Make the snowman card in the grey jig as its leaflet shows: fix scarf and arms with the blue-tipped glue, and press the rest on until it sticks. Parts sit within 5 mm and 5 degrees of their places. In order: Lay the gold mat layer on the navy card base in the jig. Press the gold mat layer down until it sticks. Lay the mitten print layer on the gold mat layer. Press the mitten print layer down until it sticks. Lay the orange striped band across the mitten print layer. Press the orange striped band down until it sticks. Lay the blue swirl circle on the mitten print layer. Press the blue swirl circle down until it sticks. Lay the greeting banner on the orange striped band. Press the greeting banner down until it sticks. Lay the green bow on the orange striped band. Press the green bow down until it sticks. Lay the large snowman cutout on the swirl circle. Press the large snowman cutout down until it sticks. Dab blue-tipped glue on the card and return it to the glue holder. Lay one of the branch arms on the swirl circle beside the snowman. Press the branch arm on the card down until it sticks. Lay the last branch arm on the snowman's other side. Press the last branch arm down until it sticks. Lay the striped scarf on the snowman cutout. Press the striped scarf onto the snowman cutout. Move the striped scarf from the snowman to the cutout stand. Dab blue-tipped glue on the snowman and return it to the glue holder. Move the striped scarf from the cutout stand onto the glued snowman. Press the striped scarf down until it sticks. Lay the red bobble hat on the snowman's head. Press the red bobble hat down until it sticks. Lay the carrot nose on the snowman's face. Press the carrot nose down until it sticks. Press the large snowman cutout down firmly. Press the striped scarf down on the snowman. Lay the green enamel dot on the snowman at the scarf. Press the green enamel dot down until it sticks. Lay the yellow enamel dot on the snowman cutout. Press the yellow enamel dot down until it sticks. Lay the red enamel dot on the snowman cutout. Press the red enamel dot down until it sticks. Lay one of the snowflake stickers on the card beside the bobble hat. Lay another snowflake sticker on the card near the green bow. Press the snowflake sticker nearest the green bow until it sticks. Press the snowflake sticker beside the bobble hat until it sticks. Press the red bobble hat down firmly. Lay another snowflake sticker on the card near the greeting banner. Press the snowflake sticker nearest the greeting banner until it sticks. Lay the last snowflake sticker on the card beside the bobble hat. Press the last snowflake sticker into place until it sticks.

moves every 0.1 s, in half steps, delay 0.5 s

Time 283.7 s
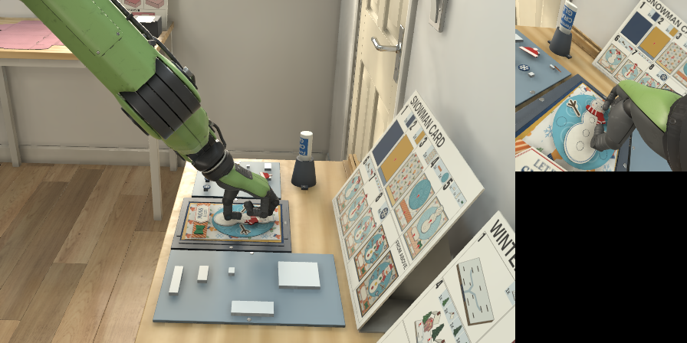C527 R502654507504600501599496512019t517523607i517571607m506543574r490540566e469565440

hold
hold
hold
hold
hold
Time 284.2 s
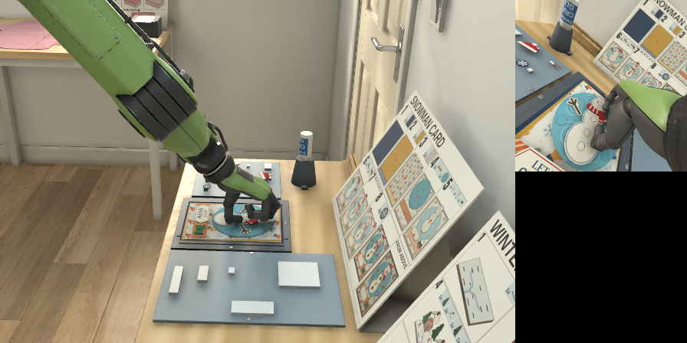C527 R502655506503600500599497512019t517523606i517571607m506543574r490540566e468566442

R500498500t501505500i500496501
hold
R500494500i500495500
R500490500502500499500t500502500i500495500
Rt499497500i500495500
Ri500495500
Ri501495500
Ri501495500
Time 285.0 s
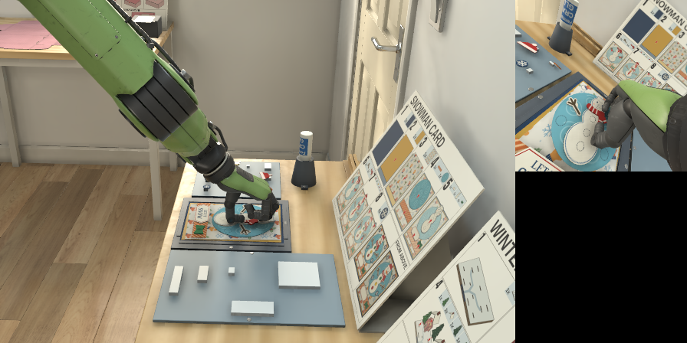C527 R502655506503600500599497512013t518527607i517567608m506543574r490540566e468566442

Rt500499500i501495500
Ri500495500
Ri500495500
Ri500495500
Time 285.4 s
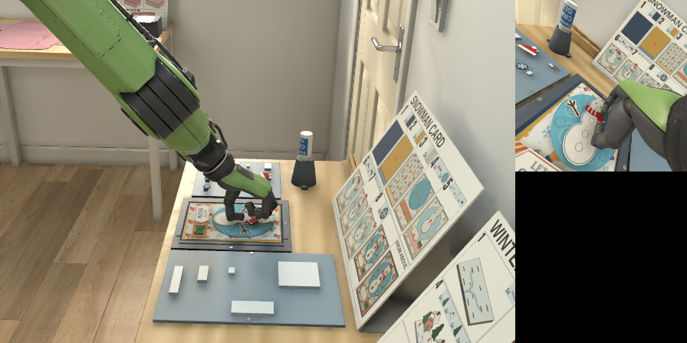C527 R502654506504600501599496512012t517525607i518562608m506543574r490540566e469565441

Rt500503499i500498498m500500499
Rt500502500i500498499m500501500
Rt501505500m500501500
Rt501505500m500500501
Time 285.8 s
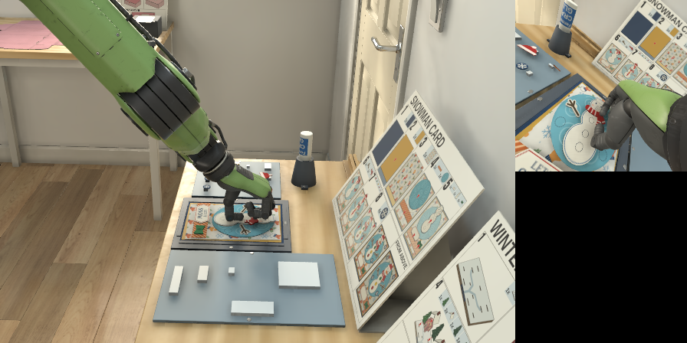C527 R502654506504600501599496512010t517524607i519555608m506543574r490540566e469565441

Rt500505500i500499500
Rt500505500
Rt500505500
Rt500496500i498514500
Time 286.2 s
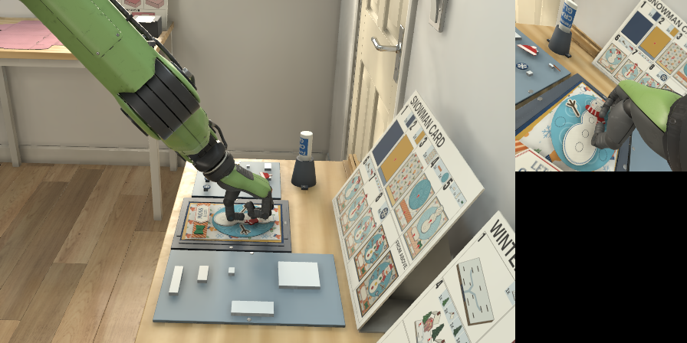C527 R502654506504600501599496512007t517526606i519552607m506544574r490540566e469565441

Rt500491501i498516500
Rt499490501i498516500
hold
Rt500497499
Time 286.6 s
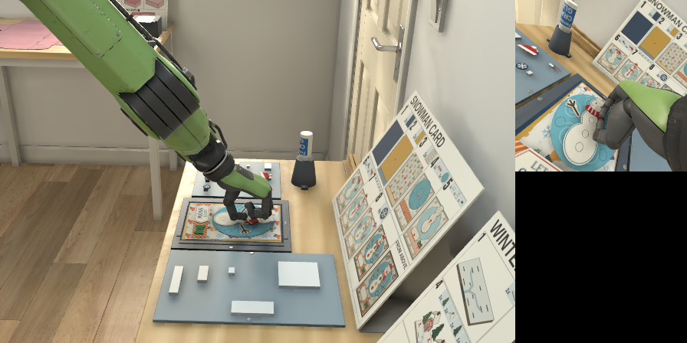C527 R502654506504600501599496512000t517533607i519552608m506543575r490540566e469565441

Rt500499499
R500502500
R500506500498500501500
R500508500
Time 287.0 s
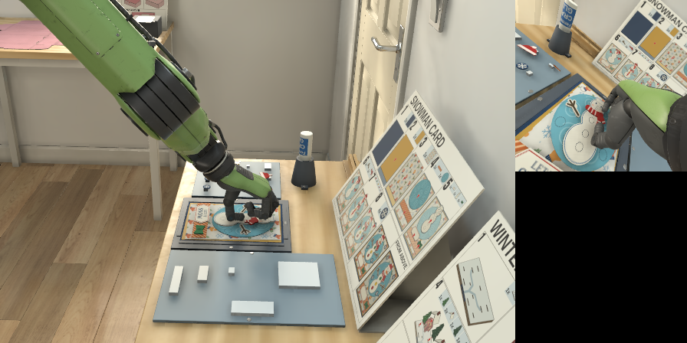C527 R502654506504600501599496512016t517525607i517568608m506543575r490540566e469565441

hold
hold
hold
Rt501505500i501495500
hold
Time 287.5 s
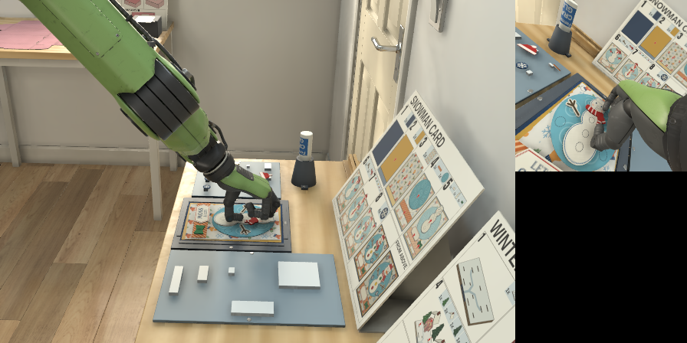C527 R502654506504600500599496512018t517523606i517570608m506543575r490540566e469566441

Ri500495500
Rt500501500i501495500
Rt499499499i500498499m500500499
Rt500501499i501496498m500500497r500500497
R497498499t500503498i500496498
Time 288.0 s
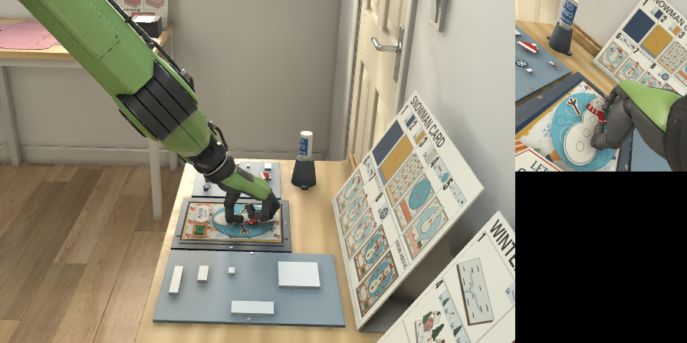C527 R502655506503600500599497512015t517526607i517568608m506543575r490540566e468566442

R499492498t500503499m500500497r500500497
R500490500502500499500t500504501i500496501m500500502r500500503
Rt500504501
Rt500504501i500496501r500500503
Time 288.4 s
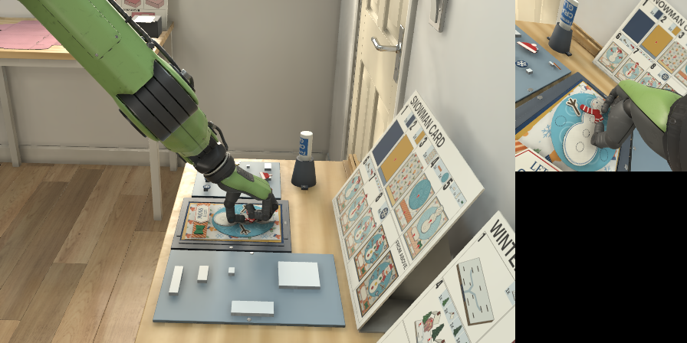C527 R502655506503600500599497512012t517527606i518564608m506543574r490540566e468566442

Rt500504500i500495500
Rt500503500i501495500
Rt500503500i501495500
Rt500503500i501496500
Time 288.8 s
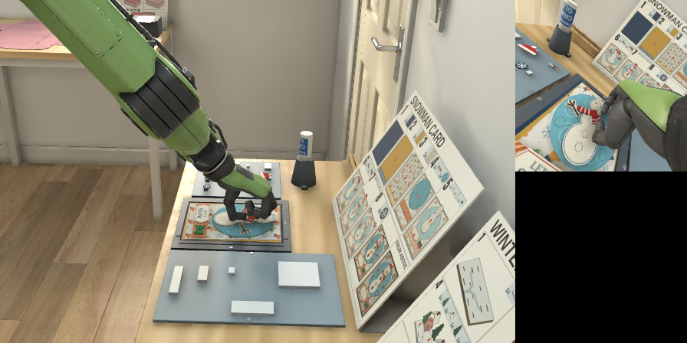C527 R502654506504600501599496512006t517531606i518560607m507543572r490540564e469565441

Rt500503500i500497500
Rt500503500
Rt500504500
Rt500505500
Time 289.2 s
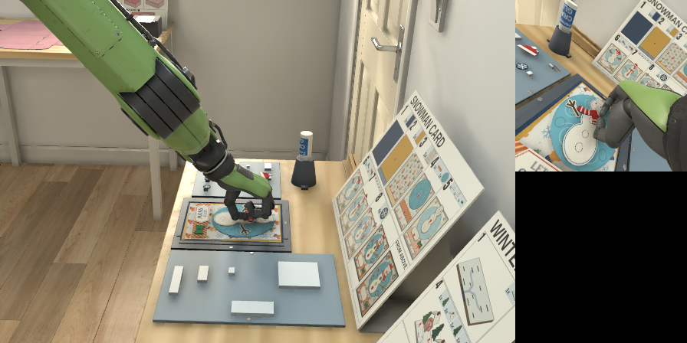C527 R502654506504600501599496512000t517535606i519554608m507543574r490540566e469565441

R498498501
R496494506t500499500i500503500
R491488513500498500500t500491500i499511500
R488486518t499487498i498516499
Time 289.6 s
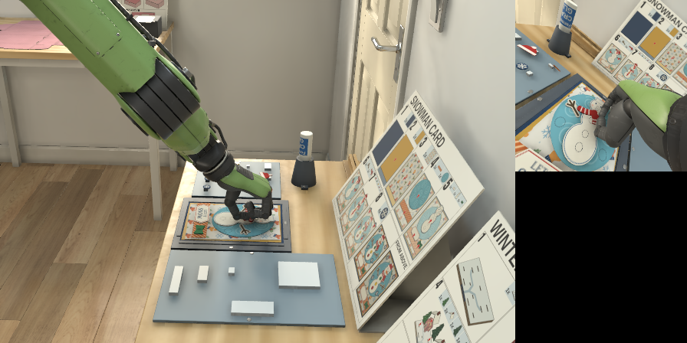C527 R502654506504600501599496512000t517538607i519551608m507543574r490540566e469565441

R488486516500498500500t500486499i498515499
R492490510500498500500t500490500
hold
Rt500498500
